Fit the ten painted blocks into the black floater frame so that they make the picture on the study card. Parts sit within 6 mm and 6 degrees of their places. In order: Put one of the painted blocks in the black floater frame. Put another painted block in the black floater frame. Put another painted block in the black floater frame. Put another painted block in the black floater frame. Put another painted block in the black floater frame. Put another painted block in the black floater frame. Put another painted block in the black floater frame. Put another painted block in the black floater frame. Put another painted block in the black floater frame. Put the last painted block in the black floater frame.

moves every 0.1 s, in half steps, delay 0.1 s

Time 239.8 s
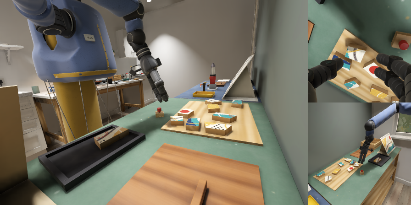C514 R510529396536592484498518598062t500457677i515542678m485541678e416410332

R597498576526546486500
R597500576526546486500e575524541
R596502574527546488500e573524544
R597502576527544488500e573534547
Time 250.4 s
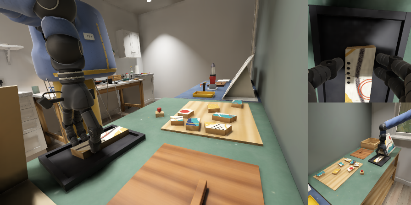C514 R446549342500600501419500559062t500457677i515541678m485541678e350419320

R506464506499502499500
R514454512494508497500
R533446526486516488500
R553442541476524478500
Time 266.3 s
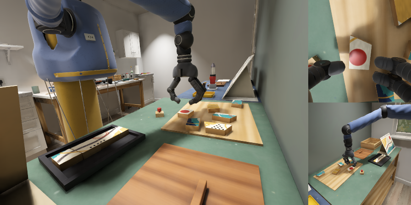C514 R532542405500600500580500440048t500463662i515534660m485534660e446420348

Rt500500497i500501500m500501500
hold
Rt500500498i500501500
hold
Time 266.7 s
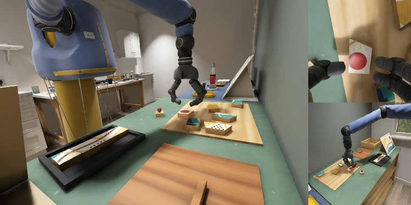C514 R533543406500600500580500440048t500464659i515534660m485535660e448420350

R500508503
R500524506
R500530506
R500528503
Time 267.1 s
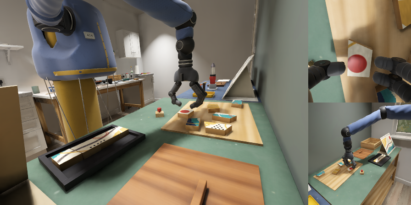C514 R533547407500600500580500440048t500464659i515534660m485535660e448422350

R499522501
R499514501
hold
R498500504
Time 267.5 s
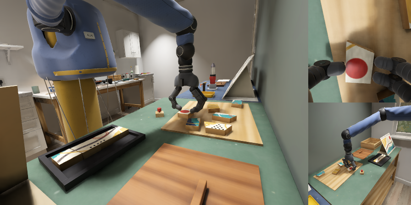C514 R533552406500600500580500440048t500464659i515534660m485535660e449426350

Rt500502500i500498500m500497501
Rt500504500i500495500m500495501
R499498501t500504500m500495500
Rt500504500i500495500m500495500
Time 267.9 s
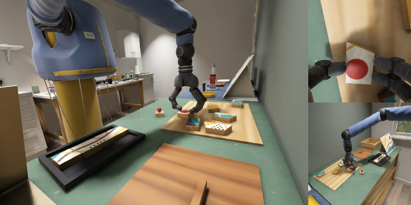C514 R533552407500600500580500440043t500466659i515532660m485532660e449426351

Rt500502499i500499499m500499499
Rt500505498i500498499m500497499
Rt500507497i500496498m500496498
Rt500508497i500495498m500494498
hold
R500492503
R500484503
R500474503
R499468501
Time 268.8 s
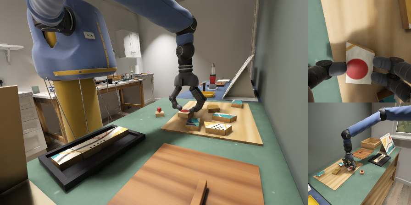C514 R533551406500600500580500440042t500467659i515531660m485531660e449425350

R499474501
hold
hold
hold
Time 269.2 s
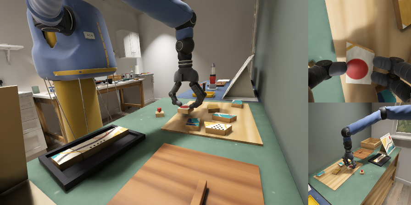C514 R533546406501600500580500440042t500467659i515531660m485531660e448423350

R493480496
R482462487497500497500
R461454468492500483500
R442456451487500469500
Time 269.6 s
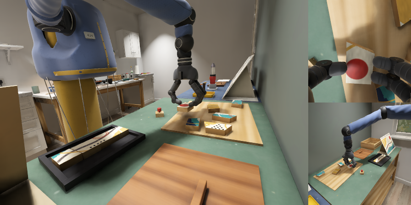C514 R532543405501600500580499440042t500467659i515531660m485531660e446421348

R428462439482500459500e369484421
R419470433478500454500e360486426
R415476429481500468500e371486441
R414478422486500488500e381486454
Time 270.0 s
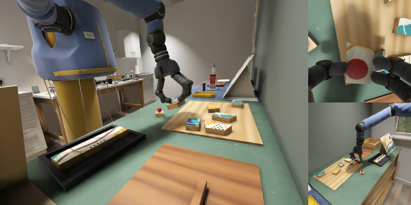C514 R518535391530595487575468442042t500467659i515531660m485531660e420417332

R414484416490500501500e382494461
R411490413493502504500e381502465
R410492415493502507500e387504472
R410494415493502507500e387504478
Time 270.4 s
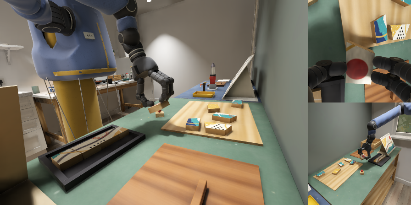C514 R499532373534592479573460445042t500467659i515531660m485531660e394415323

R411498416493502507500e387506483
R413502415493502507500e389512488
R410508412494502511500e388512493
R411508413500502514500
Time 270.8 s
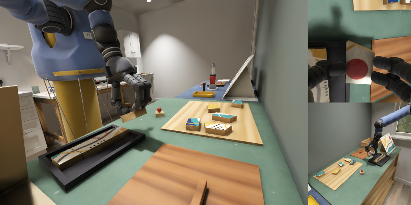C514 R479532353529592474575461446042t500467659i515531660m485531660e369416320

R416516415515502524500
R421522415532500536500
R437526428535500533500
R449530444528502526500e500504500
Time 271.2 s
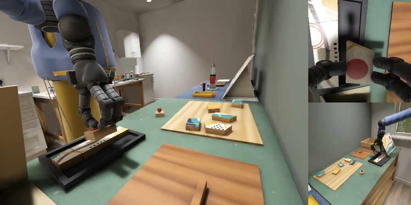C514 R460536334513598485580481443042t500467659i515531660m485531660e351418319

R464528462517502517500e507504499
R482520481507500507500e504504499
R489512497503500503500
R496502501
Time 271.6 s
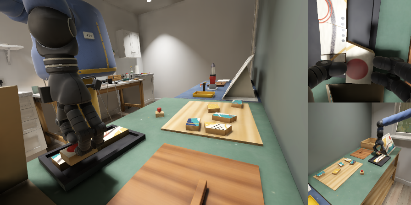C514 R452543325500600500581500441042t500467659i515531660m485531660e350419319

hold
hold
R499504501e497516500
R497512500499500499500
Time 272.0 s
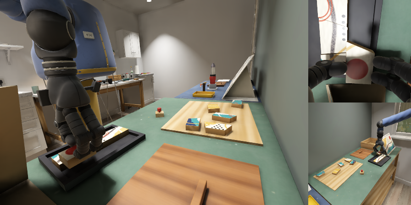C514 R451544325499600500581501441042t500467659i515531660m485531660e351419319

R497514500
R500508503
R496508507
R493504507
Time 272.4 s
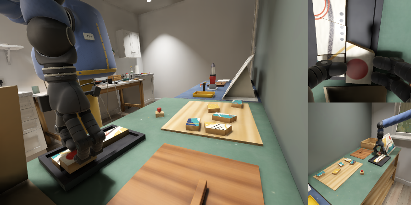C514 R451547324500600500581500441042t500467659i515531660m485531660e350422319

R493500504
R497502503
R499506501
R499510501
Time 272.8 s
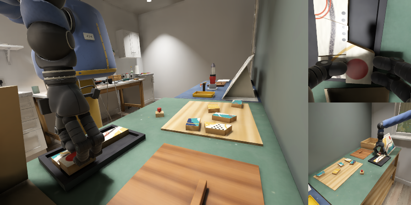C514 R450548325500600500581500441042t500467659i515531660m485531660e350422319

R497508500
R497504500
R499500501
hold
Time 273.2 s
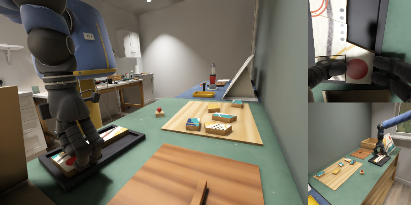C514 R450551324500600500581500441042t500467659i515531660m485531660e350423319

R500496503
hold
Rt500506497i500496498m500496499
Rt500502499i500499500m500499500
Rt500499500i500501500m500501500
Rt500497500i500502500m500502500
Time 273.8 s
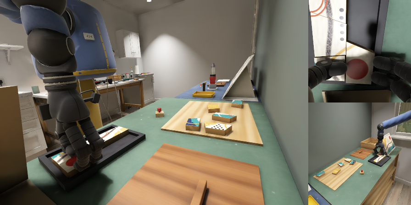C514 R450551324500600500581500441042t500467659i515532660m485531661e350423319

Rt500496500i500503501m500503500
Ri500503500
Rt500499500
hold
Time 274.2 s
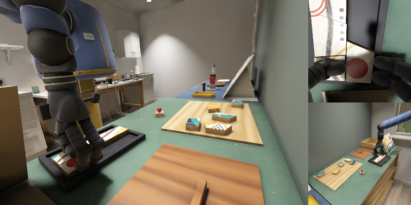C514 R450551324500600500581500441048t500463659i515534661m485534661e350423319

hold
R500490503
R500484503
R506470506499496499500
R515458510496492498500
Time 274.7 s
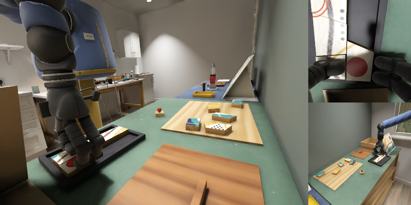C514 R450549325500600500581500441049t500464659i515535660m485534661e350423319

R536450518486484491500
R559446527472474482500e508486500
R574452537461464477500e516488499
R585460543457458472500e526494498
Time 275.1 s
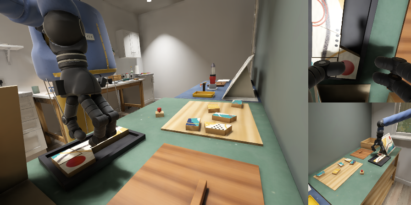C514 R460539328510598486588484456049t500464659i515535660m485534661e351420319

R597468546465454481500e551492498
R607474545475450494500e578490500
R615480545480446502500e595484504
R614486546484444507500
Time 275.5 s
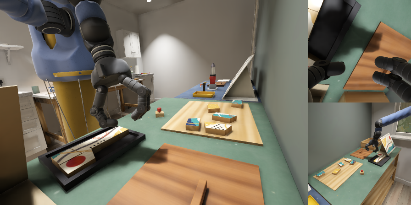C514 R482533337528591471595469495049t500464659i515535660m485534661e363417319

R612488548486442508500
R611492546484442510500
R612496545483444508500e603490521
R614500546486444508500e601490525
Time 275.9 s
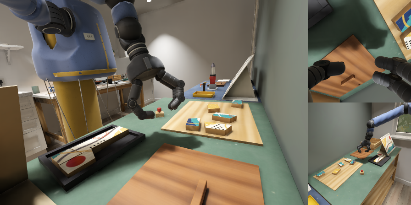C514 R508531347533591474589479539049t500464659i515535660m485534661e386414322

R612506545491446514500e608492532
R609512542495450521500
R595512533505460528500e616506546
R577512526515468536500e618514554
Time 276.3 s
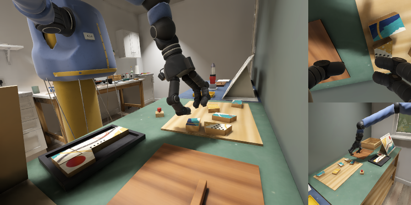C514 R534535356527595483568494573049t500464659i515535660m485534661e418412332

R566514523518472539500e623510565
R562522524518476536500
R558528522514478529500
R538526516507484516500
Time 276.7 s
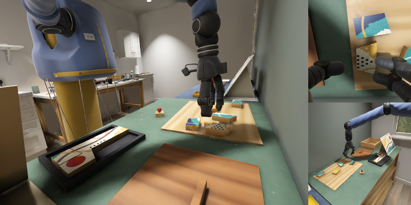C514 R546539361505600498555499584049t500464659i515535660m485534661e438413343

R518520510501492507500
R503508503
R500500503500498500500
hold
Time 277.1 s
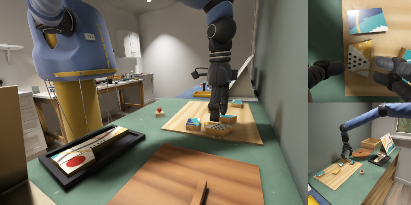C514 R550543362500600500549500587049t500464659i515535660m485534661e449416351

R500496503499500499500
hold
hold
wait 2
R497498503
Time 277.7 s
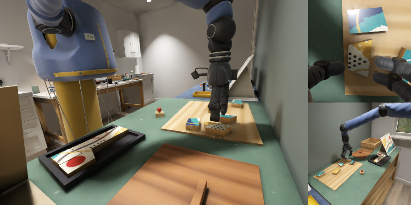C514 R550543362500600500549500587049t500464659i515535660m485534661e449416351

hold
R497496503
hold
R499496501
hold
R497508503
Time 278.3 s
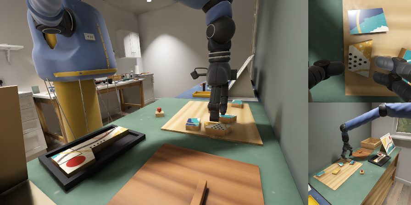C514 R550543362500600500549500587049t500464659i515535660m485534661e448416350

R497522503
R497530503
R497528503
R499522501
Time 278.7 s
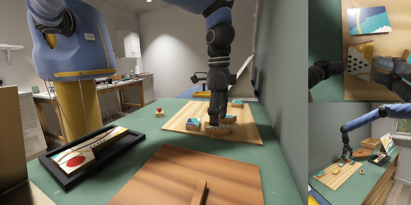C514 R550548362500600500549500587049t500464659i515535660m485534661e449419351

R500514503
R498506504
hold
hold
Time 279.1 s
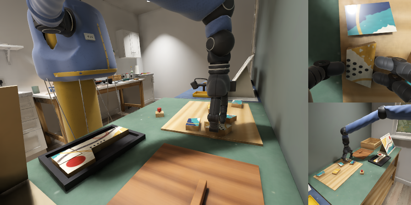C514 R550552362500600500549500587049t500464659i515535660m485534661e449422351

Rt500502500i500498500m500499500
Rt500505500i500495500m500495500
hold
Ri500495500m500494500
